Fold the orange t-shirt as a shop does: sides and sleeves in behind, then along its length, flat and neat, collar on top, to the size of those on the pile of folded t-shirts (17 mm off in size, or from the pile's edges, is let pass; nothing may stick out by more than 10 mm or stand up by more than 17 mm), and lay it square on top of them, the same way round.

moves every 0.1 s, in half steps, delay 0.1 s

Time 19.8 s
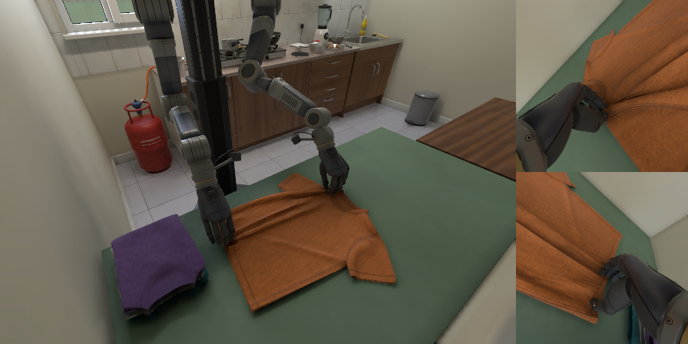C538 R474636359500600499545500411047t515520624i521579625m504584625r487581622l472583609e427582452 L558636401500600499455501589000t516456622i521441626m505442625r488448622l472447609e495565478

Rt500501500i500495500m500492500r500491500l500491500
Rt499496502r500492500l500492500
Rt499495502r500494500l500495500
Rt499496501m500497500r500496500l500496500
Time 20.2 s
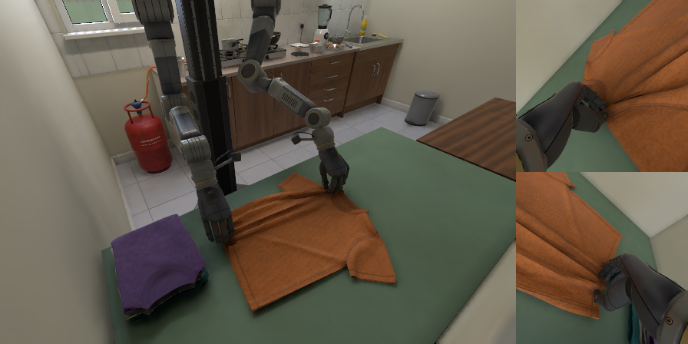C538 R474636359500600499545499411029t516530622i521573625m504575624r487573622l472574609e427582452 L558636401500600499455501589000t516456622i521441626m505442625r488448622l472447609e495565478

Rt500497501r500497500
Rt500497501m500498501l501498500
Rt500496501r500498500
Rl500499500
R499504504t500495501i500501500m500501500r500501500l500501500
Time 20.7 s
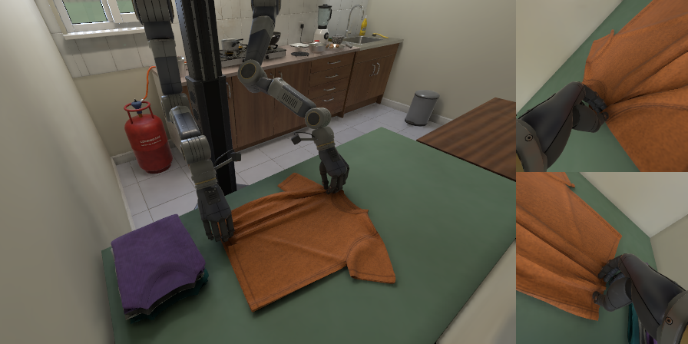C538 R474636359500600499545499411030t516527624i521572625m504573625r487568622l473570609e427582452 L558636401500600499455501589000t516456622i521441626m505442625r488448622l472447609e495565478

R499498504r500504500l500504500
R498490506t499488500i500507500m500507500r500512500l500512500
R498480506t499493500i500504500m500504500r500508500l500506500
R498476506501502499500t500494500i500504500r500506500l500505500
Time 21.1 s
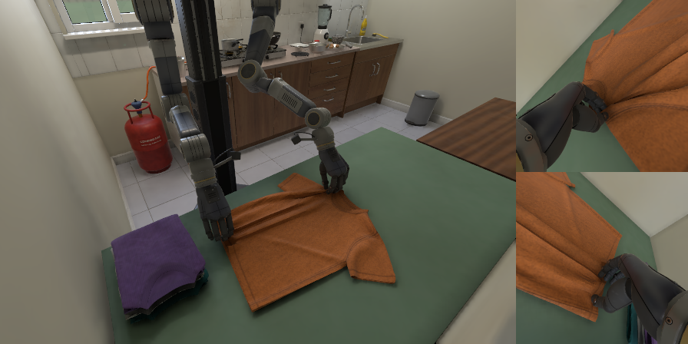C538 R474634360500600500545500411043t515519624i521576625m504577625r487575622l472578609e426583452 L558636401500600499455501589000t516456622i521441626m505442625r488448622l472447609e495565478

R496482507t500499500i500500501m500499500r500501500l500501500
R495488514t500499500
R492494525i500499500
R489498530
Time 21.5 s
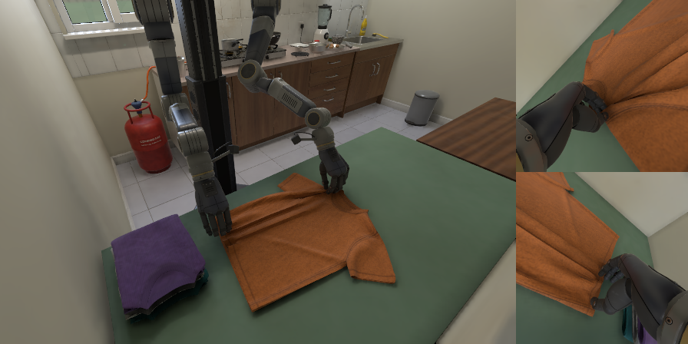C538 R473631362500600501544500410046t515516624i521577626m504577625r487578622l472580609e426583454 L558636401500600499455501589000t516456622i521441626m505442625r488448622l472447609e495565478

R486498533t500501500
R488500532
R489502525
R493506517
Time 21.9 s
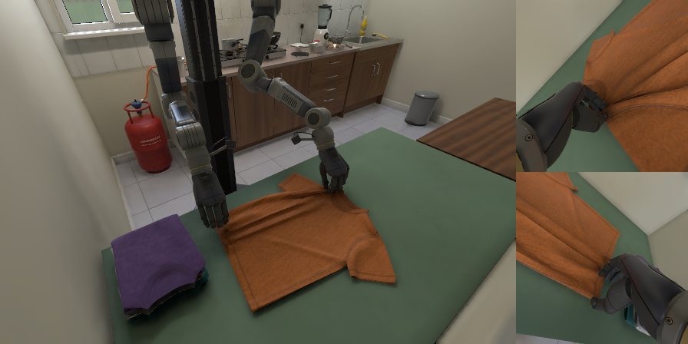C538 R470631369500600500544500410045t515517624i521577625m504577625r487578622l472580609e424584461 L558636401500600499455501589000t516456622i521441626m505442625r488448622l472447609e495565478

R495514512
R498518509
R499514504
R500508503
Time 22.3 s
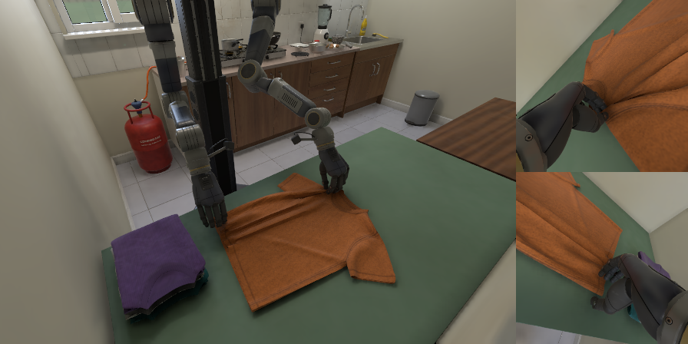C538 R469634371500600501544500410045t515517624i521577625m504577625r487578622l472580609e423584464 L558636401500600499455501589000t516456622i521441626m505442625r488448622l472447609e495565478

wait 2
R501500501
hold
R501502501
R501504501
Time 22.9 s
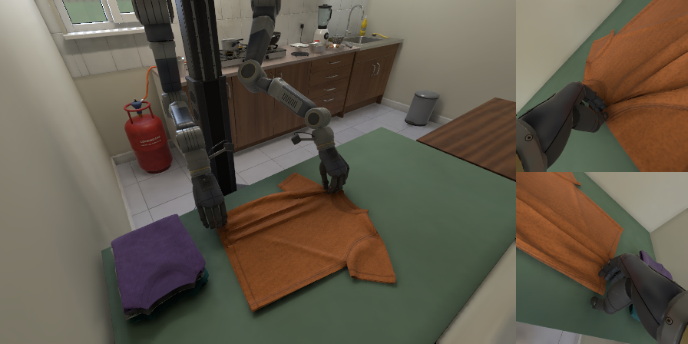C538 R469635371500600501544501410045t515517624i521577625m504577625r487578622l472580609e423584464 L558636401500600499455501589000t516456622i521441626m505442625r488448622l472447609e495565478

R501504501
hold
R500502503
hold
R500504503
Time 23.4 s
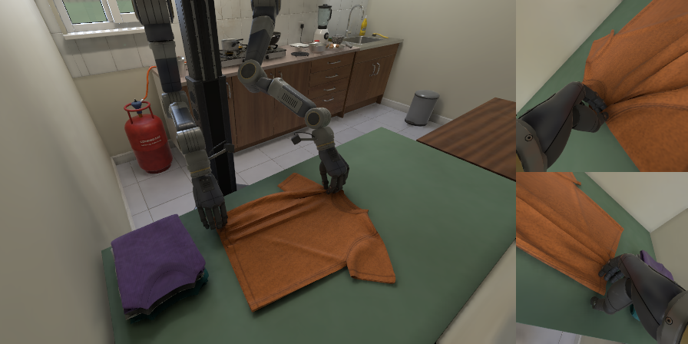C538 R469635371500600500544500410045t515517624i521577625m504577625r487578622l472580609e422584464 L558636401500600499455501589000t516456622i521441626m505442625r488448622l472447609e495565478

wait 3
Ri500499500r500496500l500496500
R500504503t501507500i500497500m500499500r500494500l500494500
Rt500501500i500499500m500500501r500498500l500498500
Rt500508499i500495499m500498500r500497500l500497500
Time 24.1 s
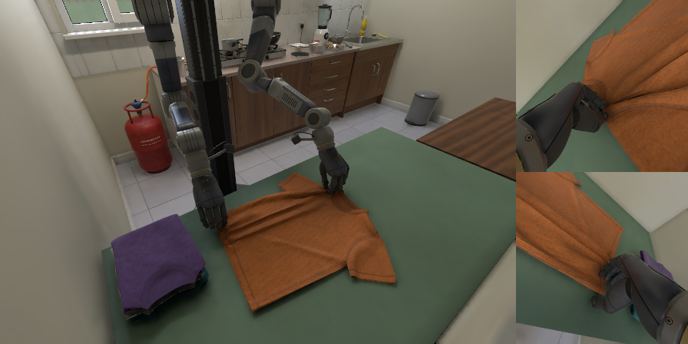C538 R469636371501600500544500410041t515520624i521576625m504576625r487573622l472575609e422584464 L558636401500600499455501589000t516456622i521441626m505442625r488448622l472447609e495565478

R500504503t500501500i500496500m500496500r500500499l500500499
Rt500505499i500497500m500498500r500497500l500497500
Rt501513497i500493499m500495499r500497500l500497500
Rt500502500i500499500m500499500r500497500
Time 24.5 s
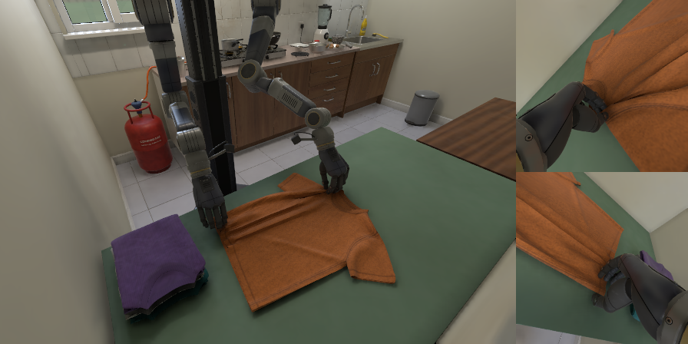C538 R469636371501600500544500410034t515524624i521573625m504575625r487572622l472573609e422584464 L558636401500600499455501589000t516456622i521441626m505442625r488448622l472447609e495565478

R500506503t500496501i500498500m500496500r501500500l501500500
Rt500497501m500500501r500498500l500498500
Rt500507499i500496500m500498500
Rt501514497i500494499m500497499r500497500
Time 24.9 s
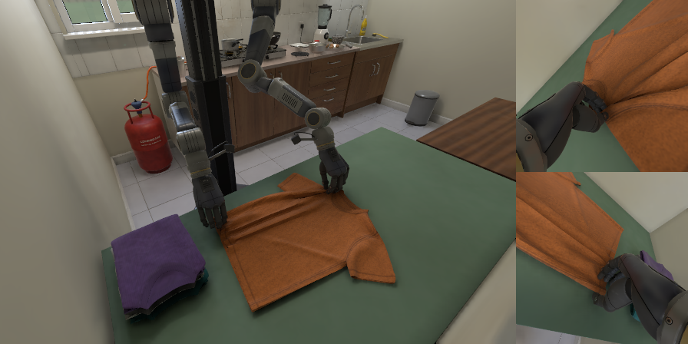C538 R469636371501600500544500410030t515526624i521569625m504573625r488569622l472571609e423584464 L558636401500600499455501589000t516456622i521441626m505442625r488448622l472447609e495565478

Rt499498501i500499500m500496500r501500500l501500500
Rr500501500l500501500
Rt499495502m500502501r500498500l500498500
Rt501508498i500497500m500499500l500497500
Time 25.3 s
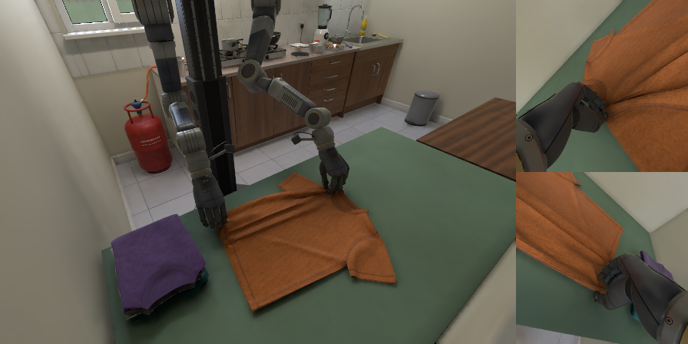C538 R469636371501600500544500410026t515528624i521567625m504570625r488568622l472570609e423584464 L558636401500600499455501589000t516456622i521441626m505442625r488448622l472447609e495565478

Rt502518495i500492498m500497499
Rt503523492i500488497m500494499r500498500l500498500
Rt502522490i499487496m500493498
R499504504t502519490i499487496m500492498r500498500l500498500
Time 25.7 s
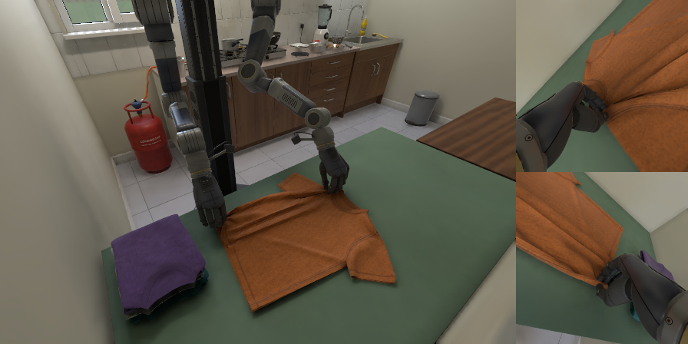C538 R469636371501600500544500410003t517546619i521560623m504567624r488565622l472567609e423584464 L558636401500600499455501589000t516456622i521441626m505442625r488448622l472447609e495565478

Rt503520490i499485495m501493498r500497500l500497500
Rt503519490i499484494m501494499
R500506503t504521488i499481493m500494499r500497500l500497500
Rr500497500l500497500
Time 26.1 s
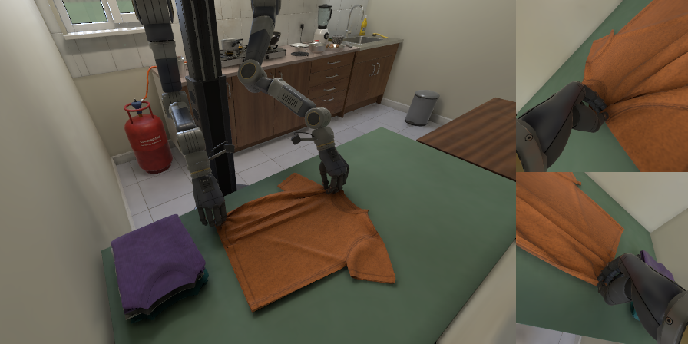C538 R469636371501600500544500410000t516550618i520561624m505562623r488562622l472564609e422584464 L558636401500600499455501589000t516456622i521441626m505442625r488448622l472447609e495565478

Rt504522487i500479492m500493498
Rt505524485i500478491r500498500l500498500
R499504501m501493497r500498500l500498500
Rt505525485i500477491m501492497
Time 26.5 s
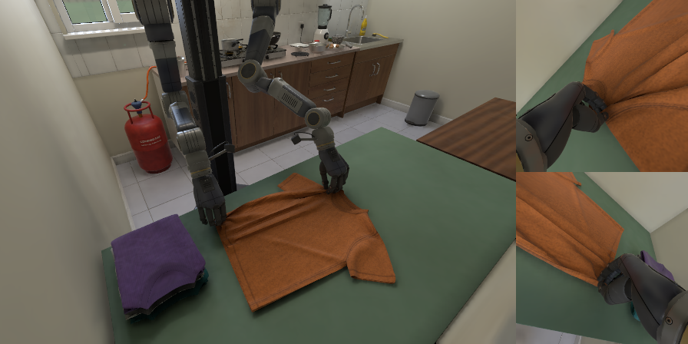C538 R469636371501600500545500410000t514550619i518561625m504560623r488559622l472561609e423584464 L558636401500600499455501589000t516456622i521441626m505442625r488448622l472447609e495565478

hold
Rt507525484r500499500l500499500
R496506502t507526484i504476490m501491497r500498500l500498500
hold
Rm500491496
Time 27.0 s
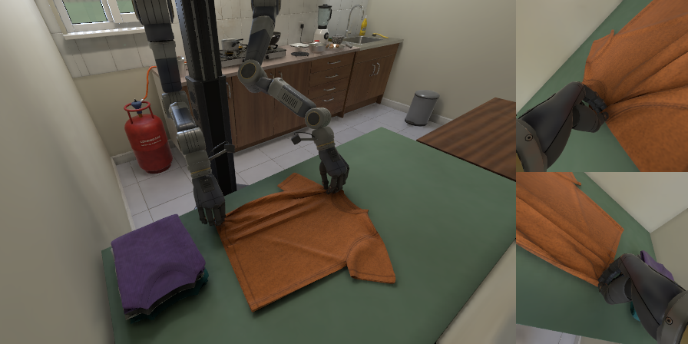C538 R469636371501600500544500410000t515550619i519561625m504560624r488557622l472559609e423584464 L558636401500600499455501589000t516456622i521441626m505442625r488448622l472447609e495565478

Rt504525484i497476490m500490496r500499500l501499500
Rr500499500
Rl500499500
Rt507523485i500476489r500499500l500499500
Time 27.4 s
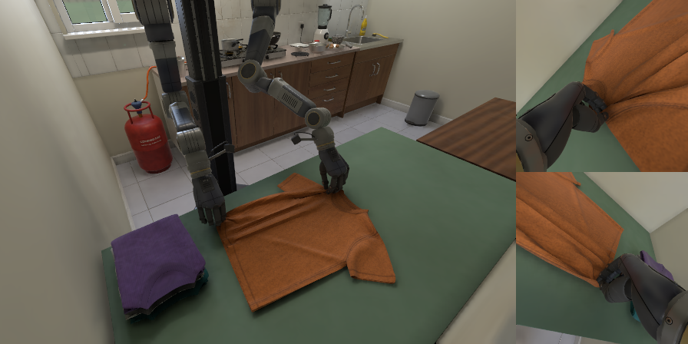C538 R469636371501600500544500410000t513554618i519559625m503560624r488555622l473557609e423584464 L558636401500600499455501589000t516456622i521441626m505442625r488448622l472447609e495565478

Rm501489496r500499500l500499500
Rt507524485i500475489m501488495r500499500l500499500
Rr500499500l500499500
hold
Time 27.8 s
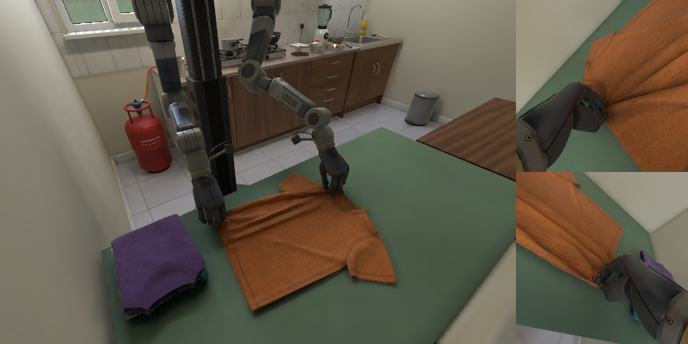C538 R469636371501600500544499410000t514555618i523555625m503561625r488554622l472556609e423584464 L558636401500600499455501589000t516456622i520441626m505442625r488448622l472447609e495565478

Rt507523484r500499500
Ri499478489
hold
R497506503
R497502503
R497498503
R497492503501500501500
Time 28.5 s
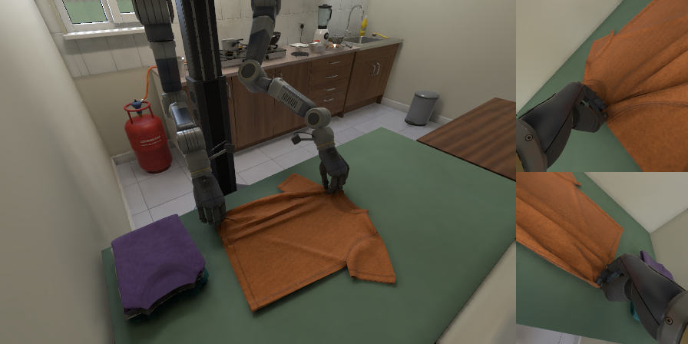C538 R469635371501600500544500410000t513555618i521556625m502561625r488553622l472556609e423584464 L558636401500600499455501589000t516456622i521441626m505442625r488448622l472447609e495565478

R500486503
R501480501
R501476501
R500474500
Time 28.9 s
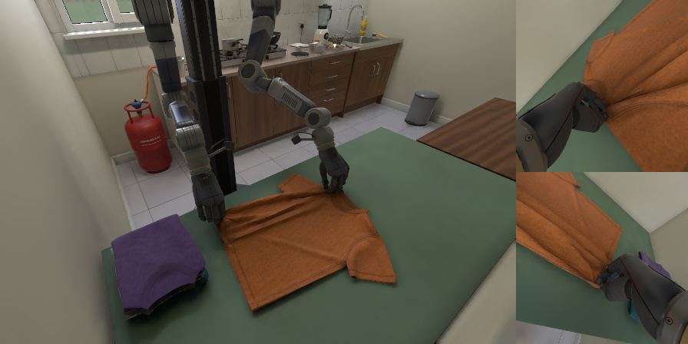C538 R469633371500600501544501410000t513555618i521556625m502561625r488553622l472556609e423584464 L558636401500600499455501589000t516456622i521441626m505442625r488448622l472447609e495565478

R500476500
R501476501
R501478501500500503500
R503480500
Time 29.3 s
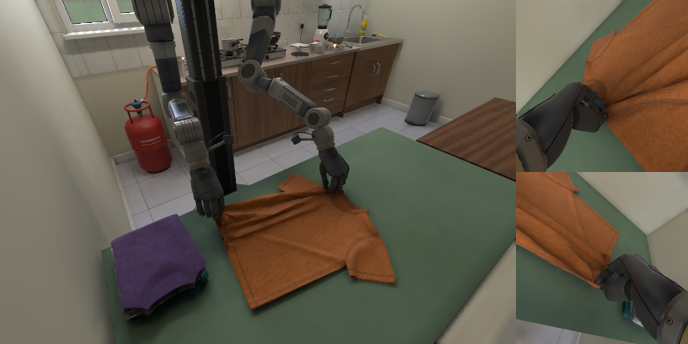C538 R469628371500600501544501410000t513555618i521556625m502561625r488553622l472556609e423584463 L558636401500600499455501589000t516456622i521441626m505442625r488448622l472447609e495565478

R501484501
R500490500
R499494501
hold
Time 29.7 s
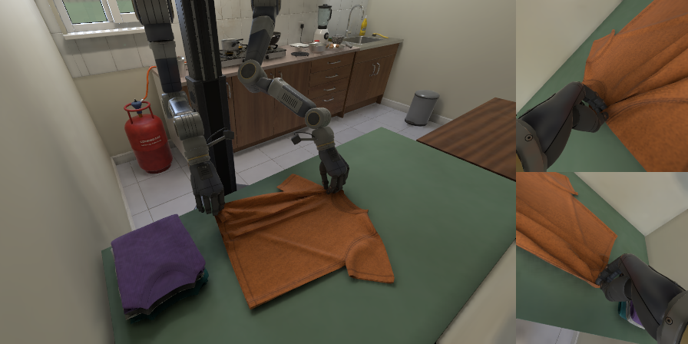C538 R469624371499600501545501410000t513555618i521556625m502561625r488553622l472556609e423584462 L558636401500600499455501589000t516456622i521441626m505442625r488448622l472447609e495565478

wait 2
R501498501
hold
L502508507
R500494503 L501502508
R502486504499498499500 L502496510500500500500
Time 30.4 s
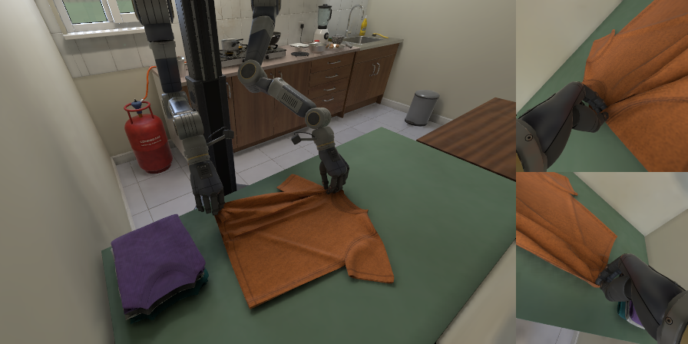C538 R469624371499600501544501410000t513555618i521556625m502561625r488553622l472556609e423584462 L558635401500600499455501589000t516456622i521441626m505442625r488448622l472447609e495565478

R502476507497498497500 L504482514499500499500
R501468511496498499500 L503466518497498497500
R504458514496498499500 L503454521497498497500
R505452515494498498500 L504448522497498497500
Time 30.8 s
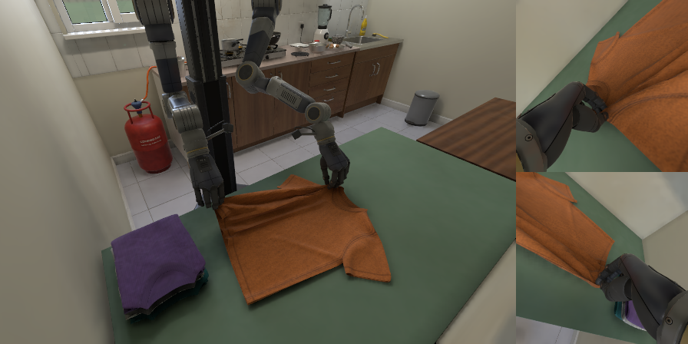C538 R469618372500600499546499411000t513555618i521556625m502561625r488553622l472556609e423584463 L558631404501600498454503589000t516456622i520441626m505442625r488448622l472447609e492566480

R505452515494498498500 L506448524494498498500
R507452514496498496500 L507450525494500498500e484502510
R508450515496498496500 L506450527494500498500
R510448516494498498500 L506450527494498498500
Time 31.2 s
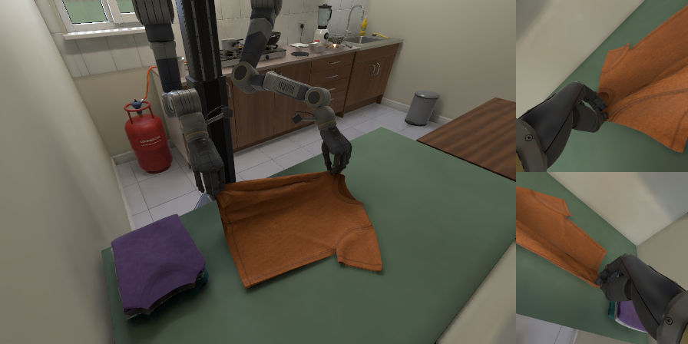C538 R471608375503600494547494412000t513555618i521556625m502561625r488553622l472556609e422584465 L560619408504600494454507588000t516456622i520441626m505442625r488448622l472447609e488567484

R510448519494498498500 L506452529496496496500
R510448519493498496500 L505452531496498496500
R513448519493498496500 L506452532494498498500
R514448518496498496500 L508454534494498498500e491502508
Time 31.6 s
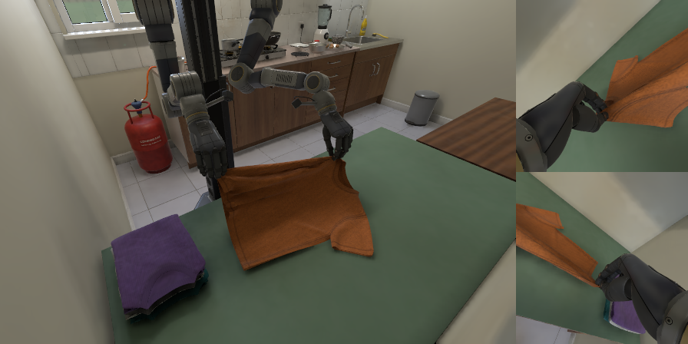C538 R473596378505599489548488413000t513555618i521556625m502561625r488553622l472556609e422584465 L561608414506599490453512587000t516456622i520440626m505442625r488448622l472447609e485569487

R514448518496498496500 L506454535494498498500
R514450520494498498500 L506454535494498498500
R516448522494498498500 L505454534494498498500
R516448522493498496500 L506454535493498496500
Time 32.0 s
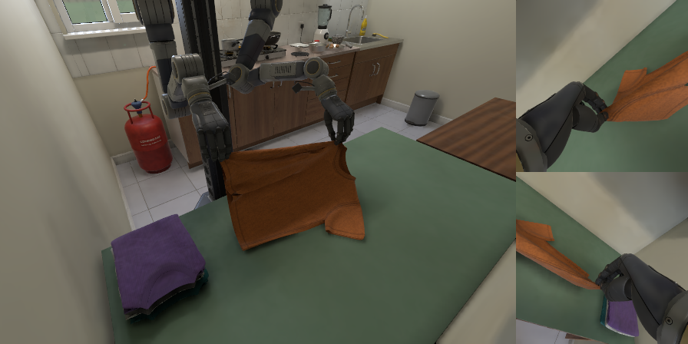C538 R477585382508599485549483414000t513555618i521556625m502561625r488553622l472556609e423584463 L563598421509599485452517586000t516456622i520440626m505442625r488448622l472447609e483570490

R513448522493498496500 L505454537494498495500
R513448522496498496500 L505456537496498496500
R514450523496498496500 L505456537494498498500e497498500
R514452523494496498500 L505456537494498498500
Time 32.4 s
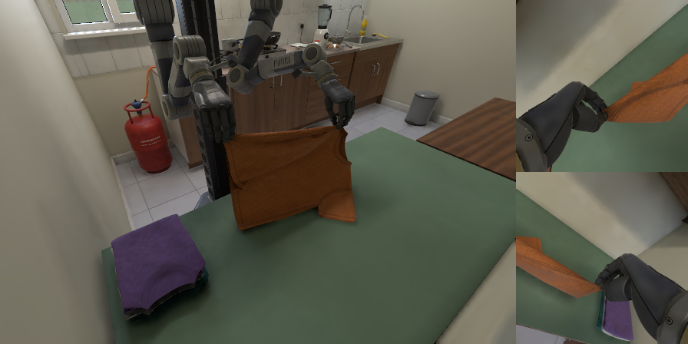C538 R480574386511598481549478416000t513555618i521556625m502561625r488553622l472556609e425584460 L564588429512597481451523584000t516456622i520440626m505442625r488448622l472447609e483571493

R513450522493496496500 L502454537494498498500
R513450522493498496500 L502456537494496498500
R511452523493498496500 L502456537493498496500
R509452524494498495500 L502456537494498495500
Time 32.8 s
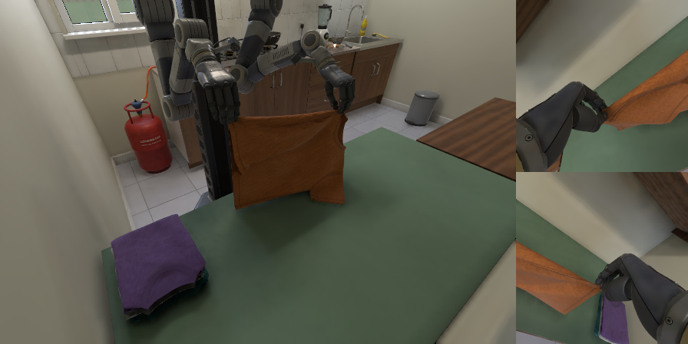C538 R483563390514596476550472418000t513555618i521556625m502561625r488553622l472556609e427583455 L565578436515596476450528582000t516456622i520440626m505442625r488448622l472447609e483571494

R509452526494498495500 L502456537494498495500
R507454525493498496500 L502456537493500496500r500501500e504496490
R506456527493498496500 L502456537493500496500e506496487
R507454528494500495500 L499456537493498496500e509498490
